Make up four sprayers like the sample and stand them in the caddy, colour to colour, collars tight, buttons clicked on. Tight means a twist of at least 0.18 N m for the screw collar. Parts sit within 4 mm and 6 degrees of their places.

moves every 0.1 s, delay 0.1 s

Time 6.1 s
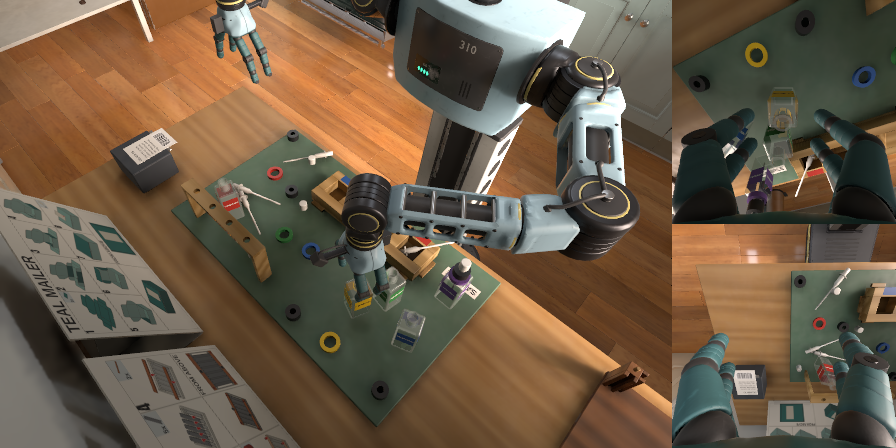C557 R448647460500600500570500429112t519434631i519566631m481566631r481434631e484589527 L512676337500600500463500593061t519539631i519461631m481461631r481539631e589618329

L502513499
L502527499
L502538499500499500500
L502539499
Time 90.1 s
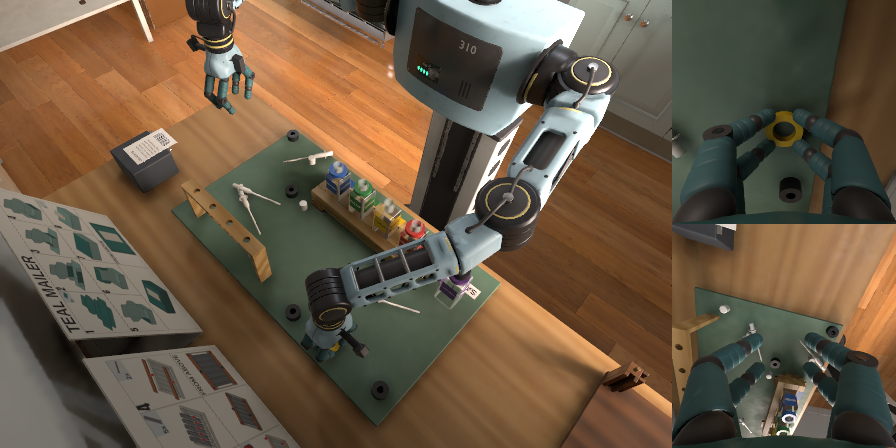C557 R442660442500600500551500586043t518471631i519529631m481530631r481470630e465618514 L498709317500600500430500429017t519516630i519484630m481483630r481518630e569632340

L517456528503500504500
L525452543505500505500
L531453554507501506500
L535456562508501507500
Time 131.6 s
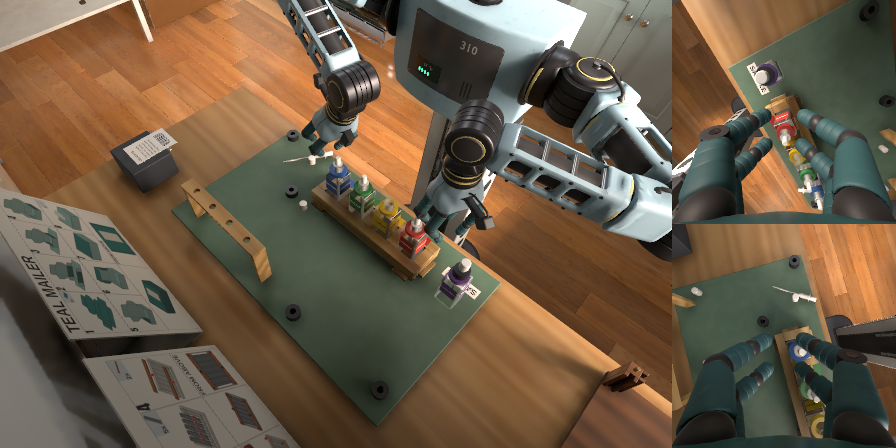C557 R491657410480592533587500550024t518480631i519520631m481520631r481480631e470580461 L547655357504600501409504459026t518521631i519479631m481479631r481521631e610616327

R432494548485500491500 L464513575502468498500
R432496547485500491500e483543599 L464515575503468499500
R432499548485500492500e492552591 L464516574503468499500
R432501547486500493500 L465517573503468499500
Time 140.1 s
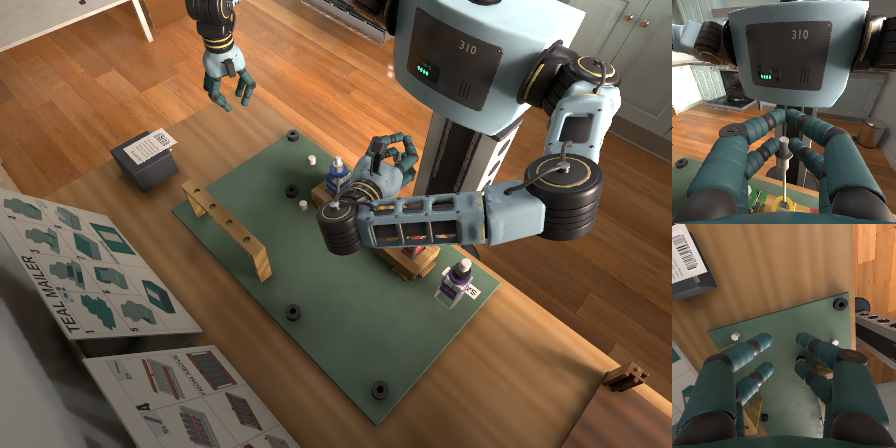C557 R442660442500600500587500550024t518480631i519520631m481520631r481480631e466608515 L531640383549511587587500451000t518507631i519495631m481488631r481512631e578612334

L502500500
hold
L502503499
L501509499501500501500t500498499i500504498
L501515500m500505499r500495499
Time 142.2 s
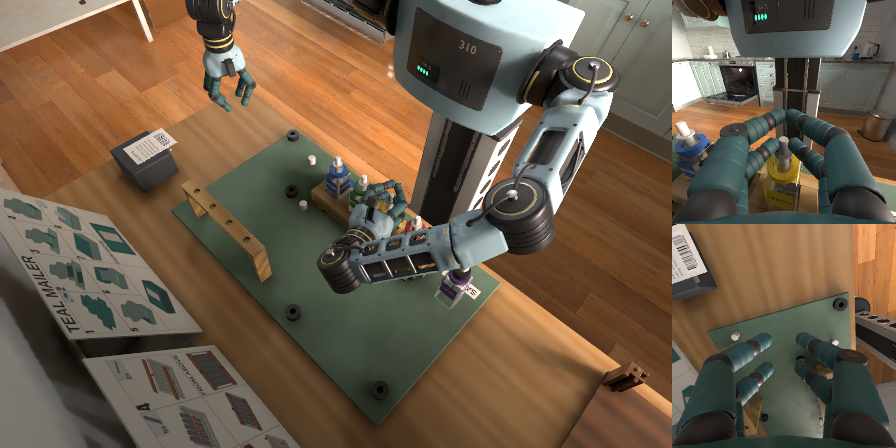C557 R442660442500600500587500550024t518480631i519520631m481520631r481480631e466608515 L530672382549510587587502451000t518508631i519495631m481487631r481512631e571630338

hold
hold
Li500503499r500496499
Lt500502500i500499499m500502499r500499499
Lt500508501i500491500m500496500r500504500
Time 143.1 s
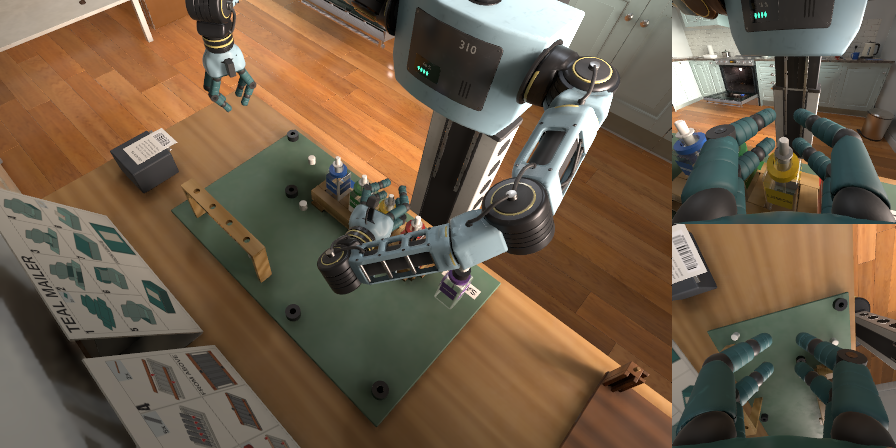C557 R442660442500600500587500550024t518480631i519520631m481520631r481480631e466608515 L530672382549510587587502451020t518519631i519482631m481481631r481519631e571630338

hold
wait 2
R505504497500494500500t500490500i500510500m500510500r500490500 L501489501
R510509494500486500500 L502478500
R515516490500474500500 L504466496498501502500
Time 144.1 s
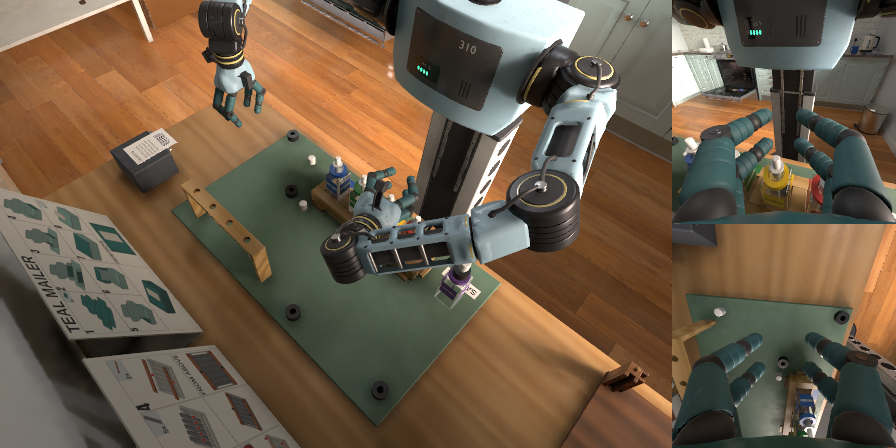C557 R448668437500600501553499585044t518470631i519530631m481530631r481470631e464609512 L534658376549523584586503449024t518520631i519480631m481480631r481520631e579618333

R520522486499445500500 L537485437469504522500e553454486
R519521487499445500500 L539491435465505524500
R518521488499445500500 L540495435462505525500
R518521489499445500500 L539498436461505526500
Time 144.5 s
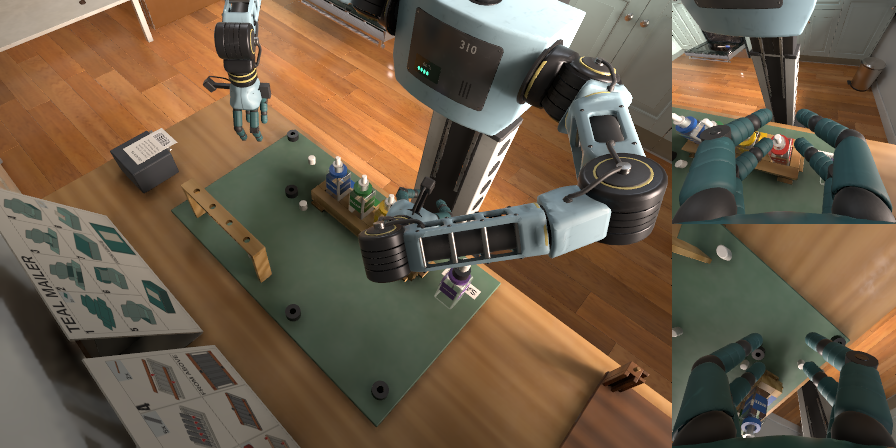C557 R454675433500600501495499600044t518470631i519530631m481530631r481470631e462609508 L546656356541562567583505445024t518520631i519480631m481480631r481520631e597604329

R518520489499445500500 L539500436460505527500
R517520488499445500500e494497485 L539502436461505526500
R517520488499444500500 L540503435462505525500
R517520488500444500500 L540505435465505523500
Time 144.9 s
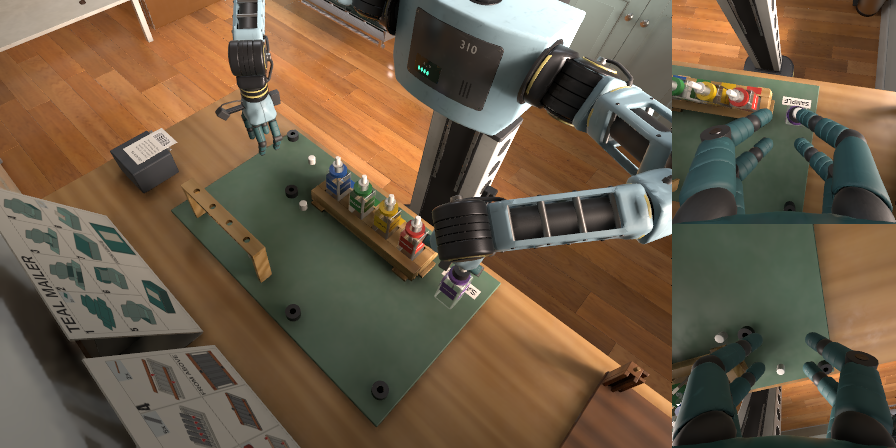C557 R459682429500600500439500579044t518470631i519530631m481530631r481470631e461609503 L557657335520592533579504439024t518520631i519480631m481480631r481520631e622601330

R518521488500444500500 L538506438469504520500
R519522488500445500500 L532506447476503515500
R520523487499445500500 L525505459483502510500
R520525486499447500500e493502475 L516504475
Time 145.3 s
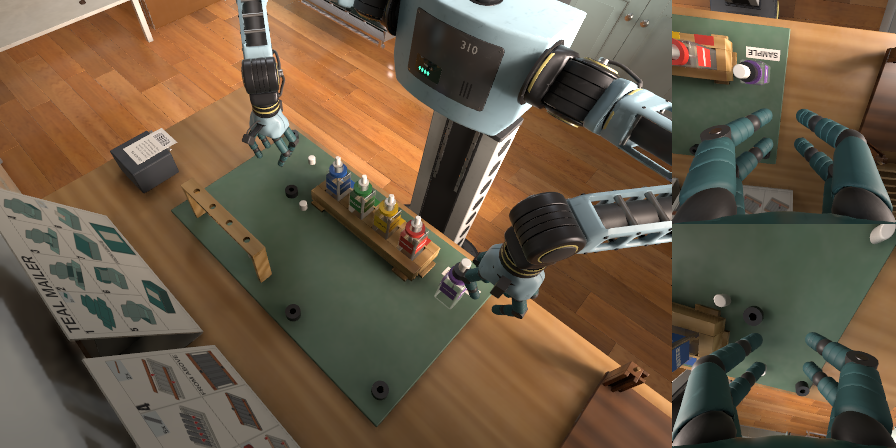C557 R465689425500600501404499530044t518470631i519530631m481530631r481470631e458610497 L567659316502600505577502436024t518520631i519480631m481480631r481520631e640609335

R520525486499451500500e494501473 L509502487494501502500
R518523488500460500500
R515519490500470499500
R510512494499482499500
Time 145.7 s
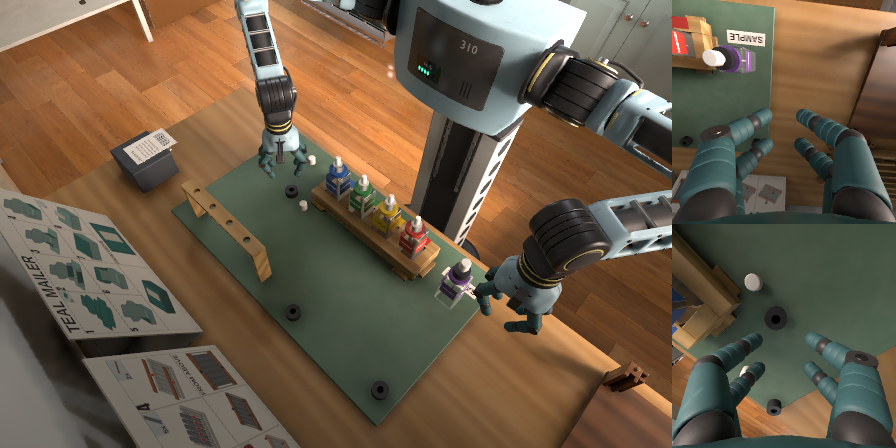C557 R471696420499600501402500482044t518470631i519530631m481530631r481470631e457610489 L569659313500600500576500435024t518520631i519480631m481480631r481520631e642610336

R506506497499491499500
hold
R501500501
hold
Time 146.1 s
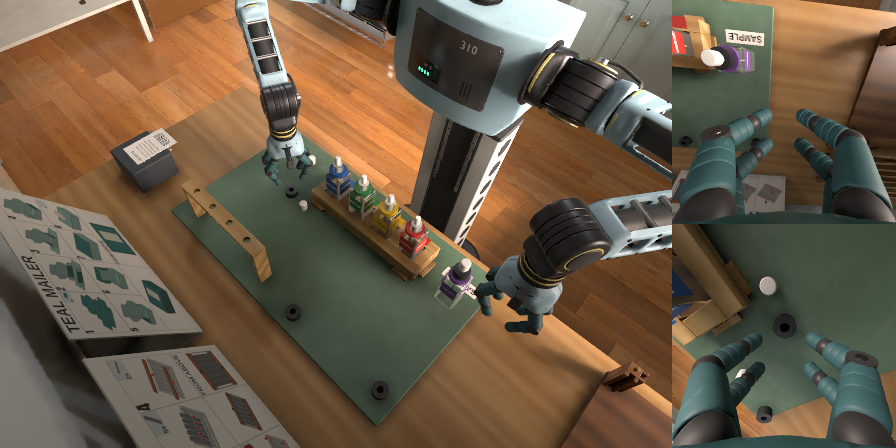C557 R472698419500600500403500474044t518470631i519530631m481530631r481470631e456611487 L570659313500600500576500435024t518520631i519480631m481480631r481520631e642610337

L500500501
hold
hold
R499500502 L499499502
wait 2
L500500502
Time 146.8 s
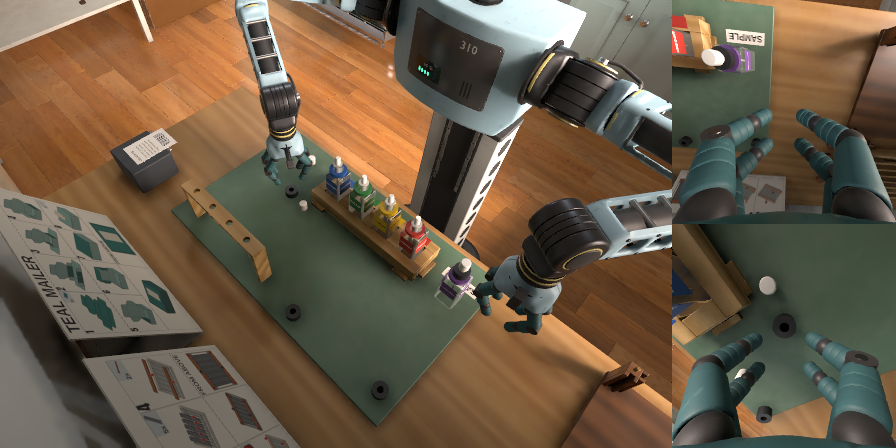C557 R472698420500600500403500474044t518470631i519530631m481530631r481470631e456611488 L569659313500600500576500435024t518520631i519480631m481480631r481520631e642610336

hold
hold
hold
R500510501
R500519501e498513497
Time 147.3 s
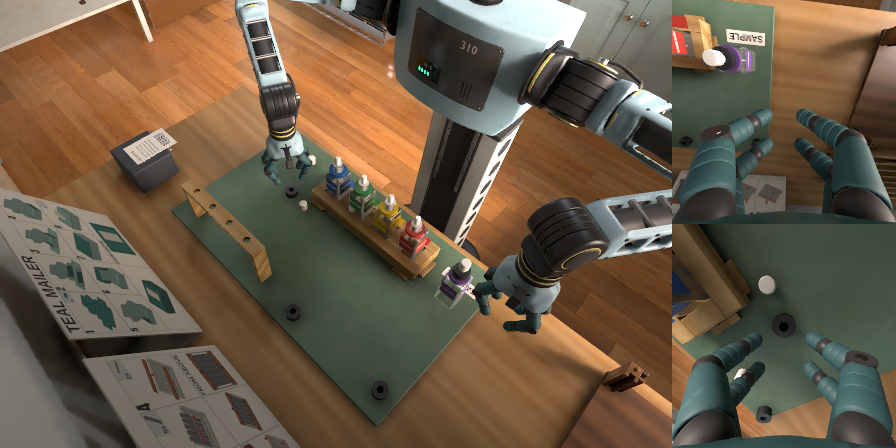C557 R472698420500600500403500474044t518470631i519530631m481530631r481470631e456611488 L569660313500600500576500435024t518520631i519480631m481480631r481520631e642610336

R500527500e498518494
R501528500500499501500
R501524501
R501516501
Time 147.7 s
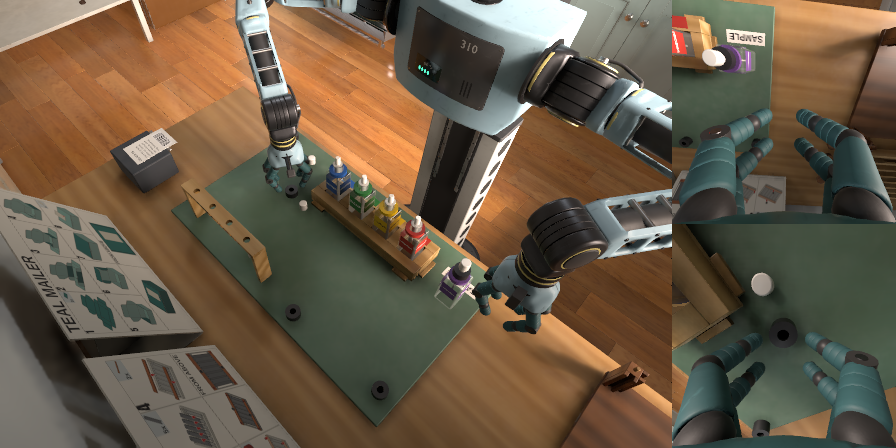C557 R472707419500600501404500474044t518470631i519530631m481530631r481470631e456616485 L569660313500600500576500435024t518520631i519480631m481480631r481520631e642610336

R501509501
R500504501
hold
Rt500506500i500493500m500494500r500506500
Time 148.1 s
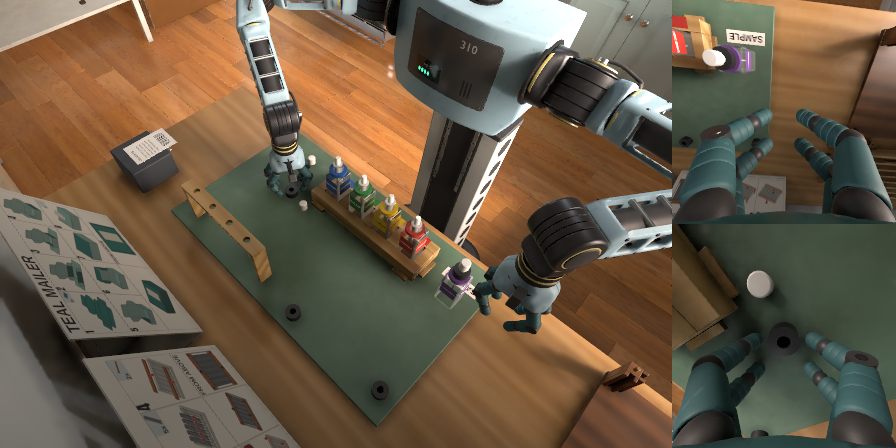C557 R472709419500600500404500474044t518470631i519530631m481530631r481470631e456617484 L569660313500600500576500435024t518520631i519480631m481480631r481520631e642610336

Rt500512500i500487500m500488500r500512500
Rt500509500i500491500m500491500r500509500
Rt500504499i500493498m500494499r500506499
Rt500507498i500488496m500490497r500510497
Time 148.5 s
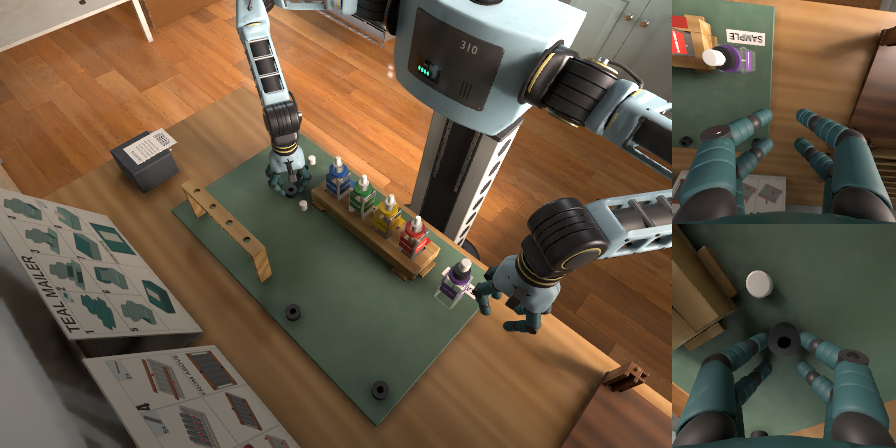C557 R472709419500600500404500474028t518478632i519523632m481521631r481479631e456617485 L569660313500600500576500435024t518520631i519480631m481480631r481520631e642610336

Rt500511496i500482494m500485495r500515495
Ri500484494
Rt500513496i500482494m500490496r500510496
Rt500512496m500495498r500505498
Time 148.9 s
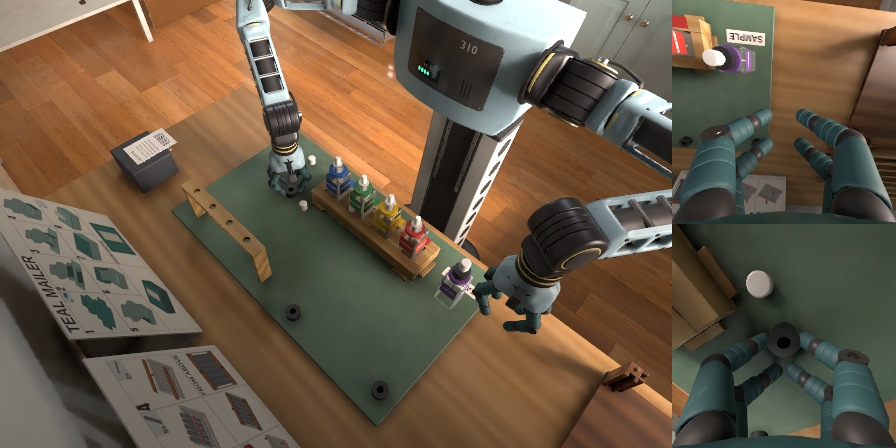C557 R472709419500600500404500474026t518479631i519521631m481507627r481493627e456617485 L569660313500600500576500435024t518520631i519480631m481480631r481520631e642610336

Rr500502499
hold
hold
R501490501
R502479501500498500500
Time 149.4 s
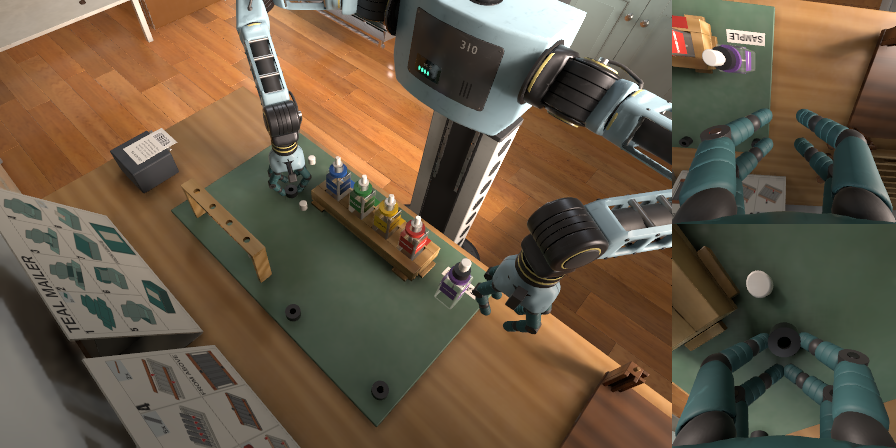C557 R472709419500600500404500474025t518480631i519521631m481507626r481493626e456617485 L569660313500600500576500435024t518520631i519480631m481480631r481520631e642610336

R508461499500491500500
R514447497500483500500
R523437495500474500500
R530433493500468500500e503472497
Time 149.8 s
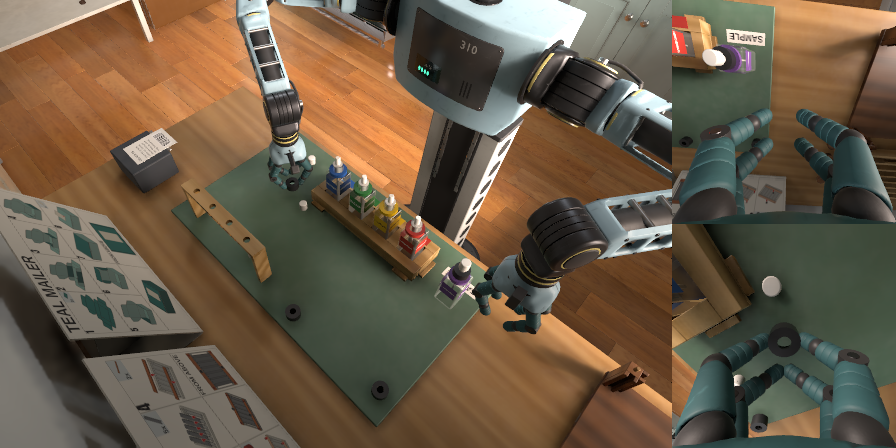C557 R474697419499600500407499464025t518480631i519521631m481507626r481493626e456612488 L569660313500600500576500435024t518520631i519480631m481480631r481520631e642610336

R536433492500463500500
R540435491501462500500
R543438490501464500500
R543444490501468500500
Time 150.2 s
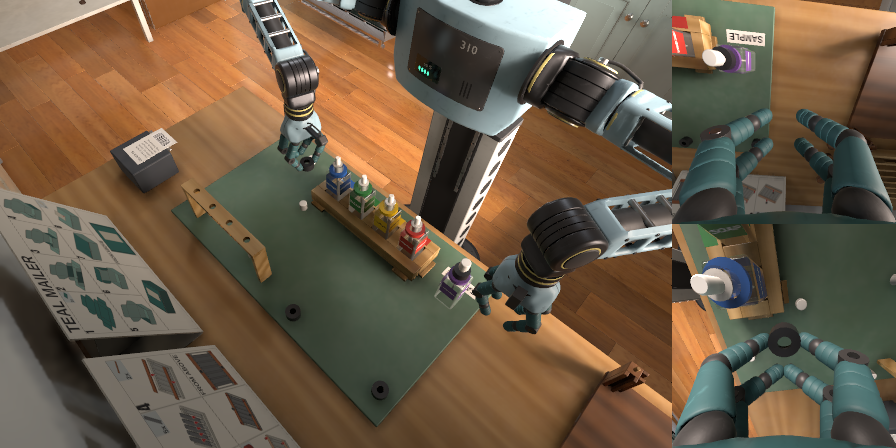C557 R485676416499600499427499431025t518480631i519521631m481507626r481493626e457603485 L569660313500600500576500435024t518520631i519480631m481480631r481520631e642610336

R538459492501475500500
R531475494501483500500
R520488497501490499500
hold
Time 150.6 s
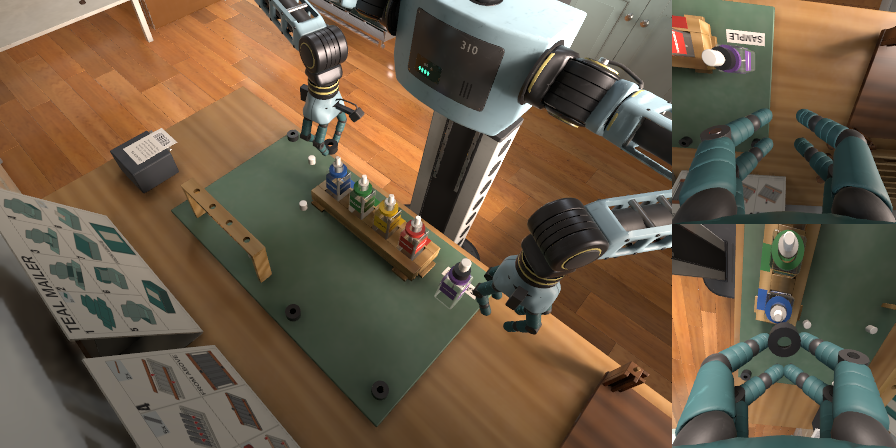C557 R497664413498600500448499415025t518480631i519521631m481507626r481493626e459598478 L569660313500600500576500435024t518520631i519480631m481480631r481520631e642610336

R504498500
hold
hold
hold
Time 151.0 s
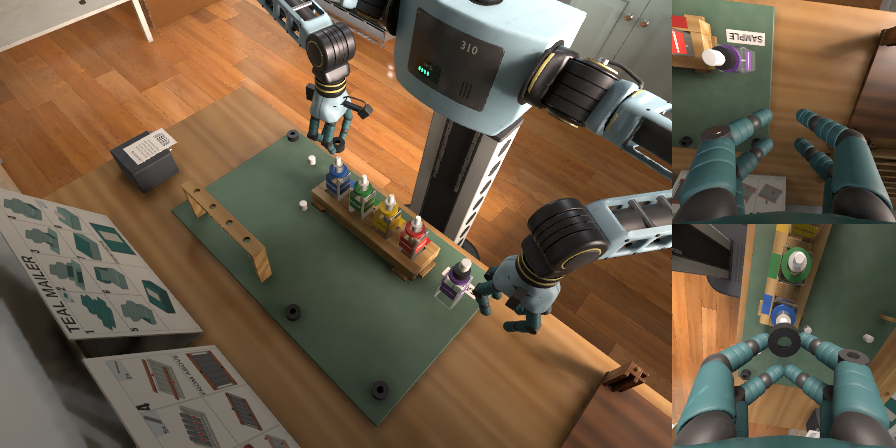C557 R498663413499600500450500413025t518480631i519521631m481507626r481493626e459598477 L569660313500600500576500435024t518520631i519480631m481480631r481520631e642610336

R503506500
R504513500e500501494
R505521500
R504524501499500500500
R503524501
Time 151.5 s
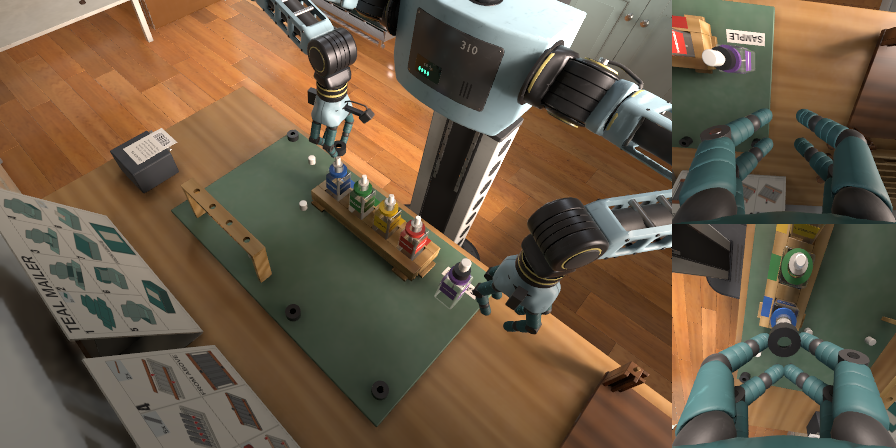C557 R499667412499600500450500413025t518480631i519521631m481507626r481493626e458599475 L569660313500600500576500435024t518520631i519480631m481480631r481520631e642610336

R502522502
R500517502
R500514502
R499511502
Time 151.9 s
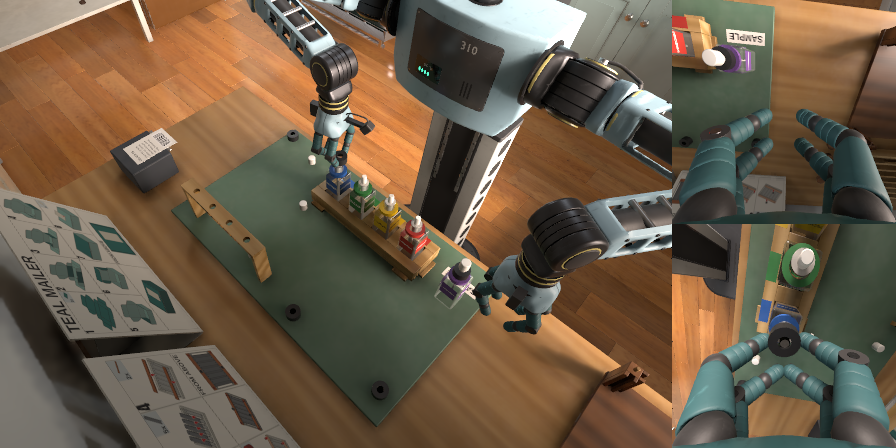C557 R500674412499600500450499413025t518480631i519521631m481507626r481493626e458601474 L569660313500600500576500435024t518520631i519480631m481480631r481520631e642610336

R498510502
R497510502
R498509502
R499507502
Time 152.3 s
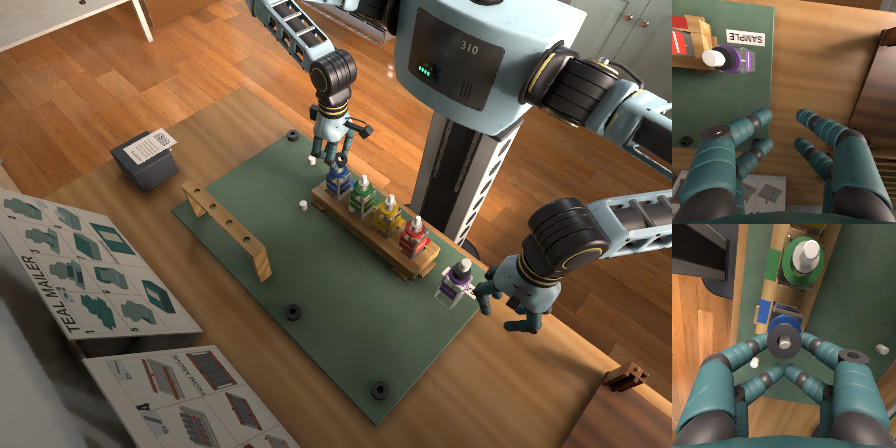C557 R499677412500600499450499413025t518480630i519521631m481507626r481493626e458602474 L569660313500600500576500435024t518520631i519480631m481480631r481520631e642610336

hold
R499506502 L499499501
hold
Rt500504500i500492498m500502501r500499501
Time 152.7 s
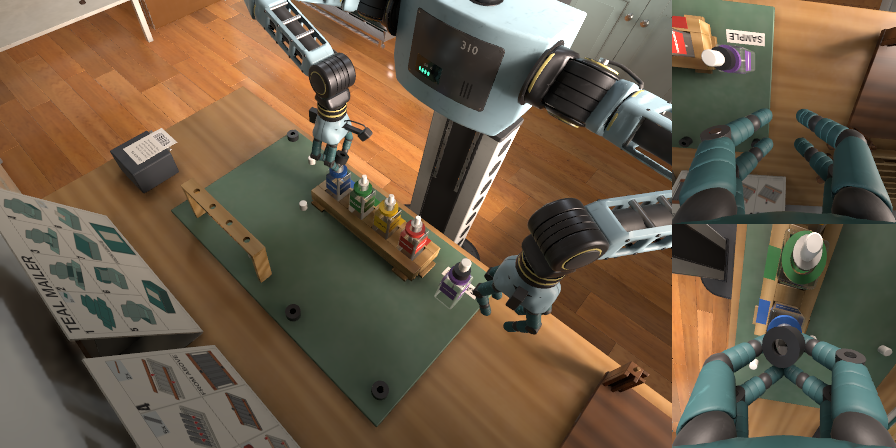C557 R499678413500600499450499413014t518485629i519515629m481507626r481493626e457603474 L569660313500600500576500435024t518520631i519480631m481480631r481520631e642610336

Rt500502500i500496499m500504502r500496502
Rt500501500i500498500m500502501r500498501
Rt500500499i500500499m500499499r500501499
Rt500498500i500502500m500500499r500500499
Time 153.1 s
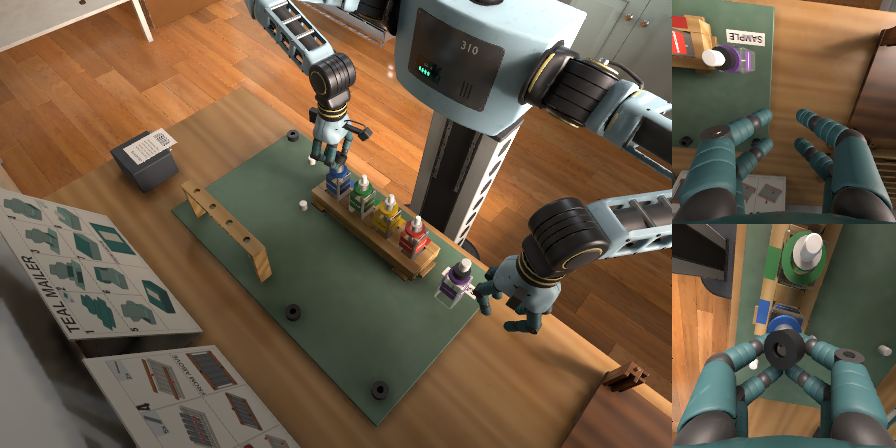C557 R499678413500600499450499413016t518484629i519516630m481509628r481491628e457603474 L569659313500600500576500435024t518520631i519480631m481480631r481520631e642610336

Rt500496500i500504500m500502500r500497500
Rt500489501i500511501m500514502r500486502
Rt500485501i500514501m500518503r500483503
Rt500490501i500511501m500517503r500484503
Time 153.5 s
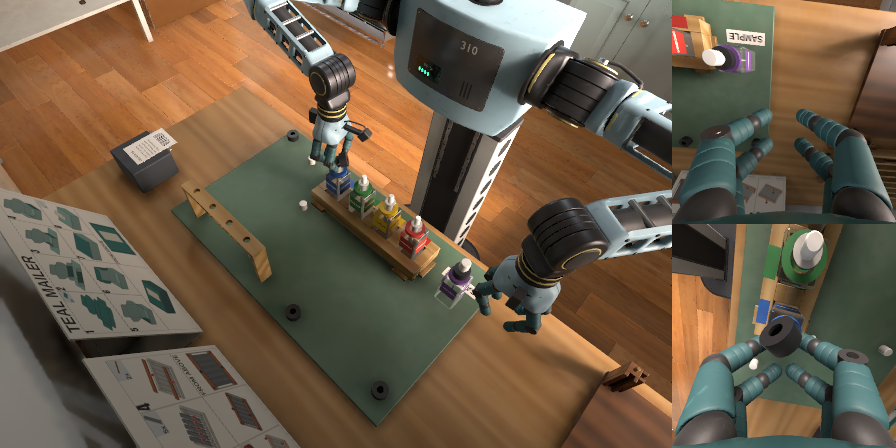C557 R499678413499600499450499413029t518477630i519522630m481514628r481485628e457603474 L569660313500600500576500435024t518520631i519480631m481480631r481520631e642610336

Rm500512503r500489503
Rt500500501r500493502
Rm500504501r500496501
hold
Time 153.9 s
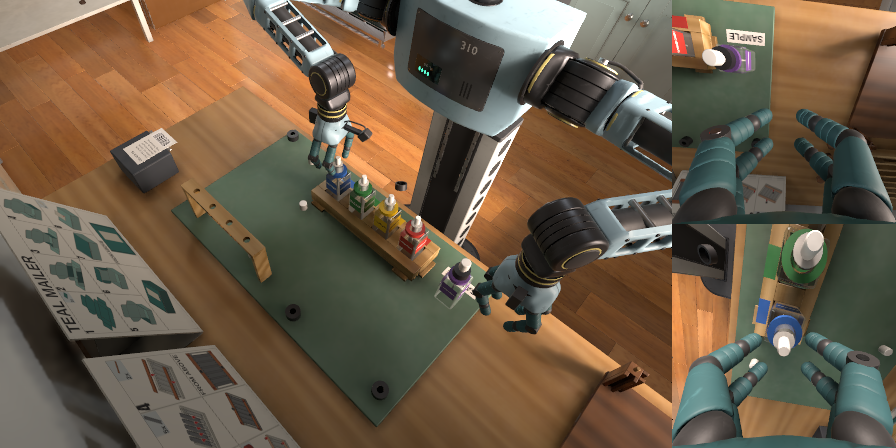C557 R499678413499600499450499413045t518469631i519530631m481529631r481472631e457603474 L569659313500600500576500435024t518520631i519480631m481480631r481520631e642610336

hold
Rr500499500
hold
hold
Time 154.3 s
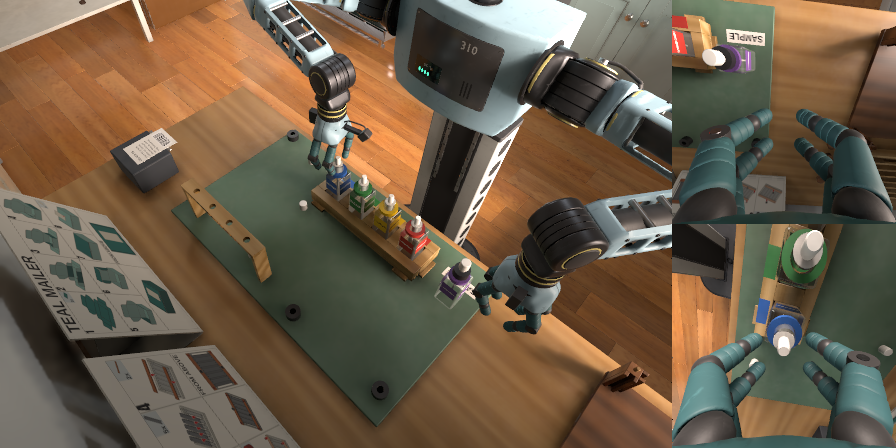C557 R499678413499600499450499413045t518470631i519530631m481530631r481470631e457603474 L569659313500600500576500435024t518520631i519480631m481480631r481520631e642610336

hold
R499491500
R496483499
R488474499500501500500
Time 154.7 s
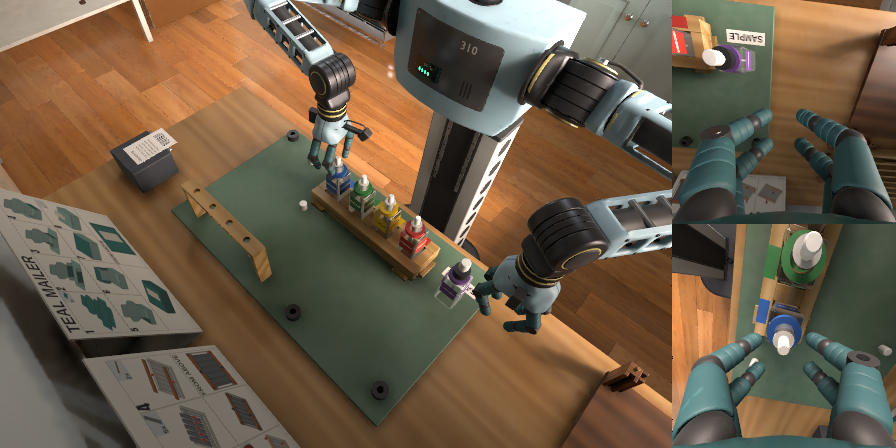C557 R499676412499600499450499413045t518470631i519530631m481530631r481470631e458602474 L569659313500600500576500435024t518520631i519480631m481480631r481520631e642610336

R479472501500502500500
R469479512500504499500e501497532
R461490524500505500500
R457505539500506500500
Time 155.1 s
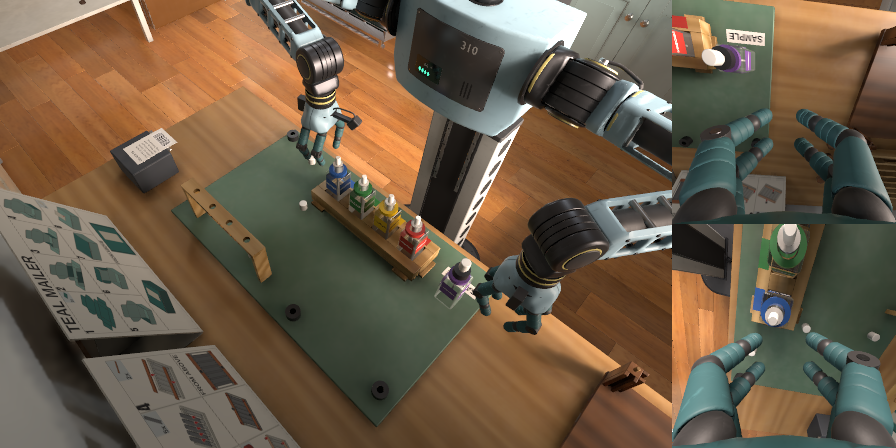C557 R490669414500600499447499415045t518470631i519530631m481530631r481470631e458601483 L569660313500600500576500435024t518520631i519480631m481480631r481520631e642610336

R457517550500507500500
R459527557501508500500
R463533561501508500500
R468537562501509501500
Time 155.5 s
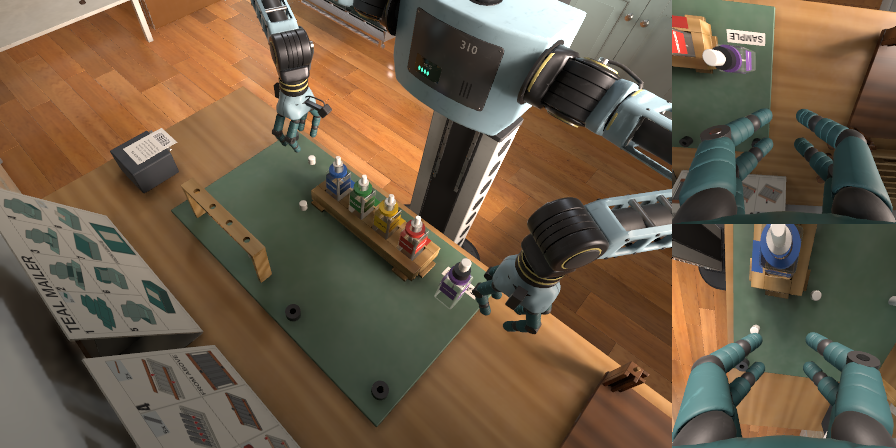C557 R477676430501600499441499419045t518470631i519530631m481530631r481470631e461610505 L569659313500600500576500435024t518520631i519480631m481480631r481520631e642610336

R472539563501509501500
R476540563501508501500
R480540564501508501500
R486538564501507500500
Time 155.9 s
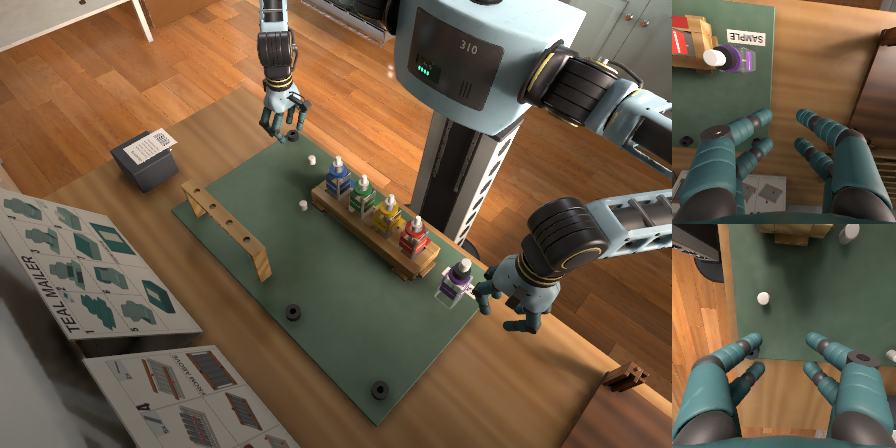C557 R468688449501600499434499425045t518470631i519530631m481530631r481470631e474620526 L569659313500600500576500435024t518520631i519480631m481480631r481520631e642610336

R493534561501506501500
R501526551501504501500
R506517539501503501500
R507509524
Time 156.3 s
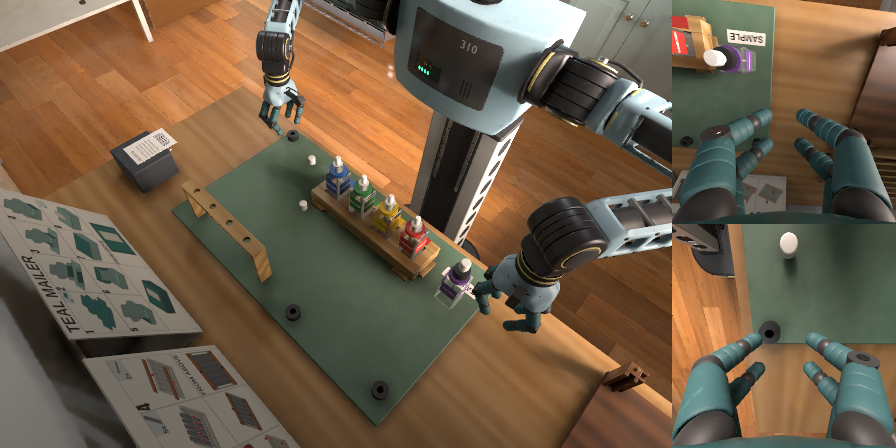C557 R467697466500600499430499429045t518470631i519530631m481530631r481470631e489624538 L569659313500600500576500435024t518520631i519480631m481480631r481520631e642610336

hold
hold
hold
hold
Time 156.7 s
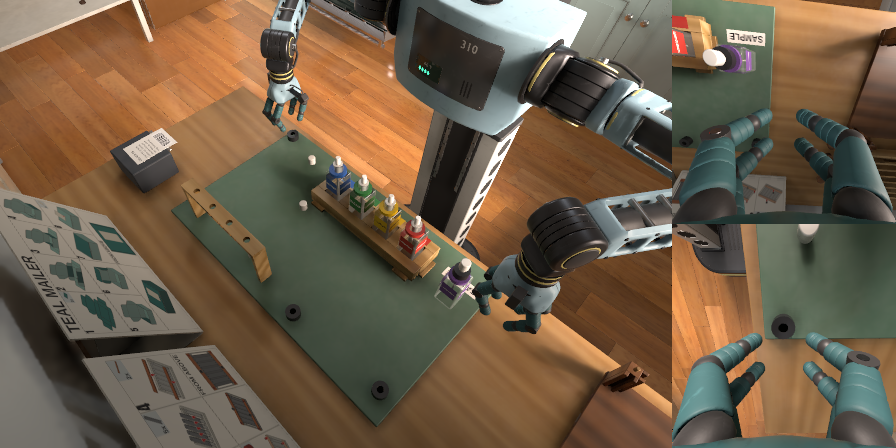C557 R468698469500600499429500429045t518470631i519530631m481530631r481470631e492624540 L569659313500600500576500435024t518520631i519480631m481480631r481520631e642610336

hold
R501509501501500500500
R501518501
R501526501e484491492
R501527501e484490492
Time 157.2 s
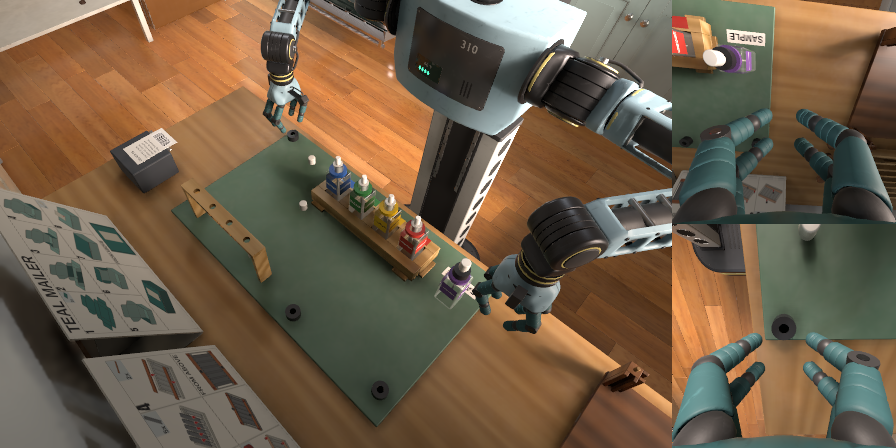C557 R468702469500600500429500429045t518470631i519530631m481530631r481470631e490623538 L569659313500600500576500435024t518520631i519480631m481480631r481520631e642610336

R501522501e486492492
R501515501
R501509501
hold
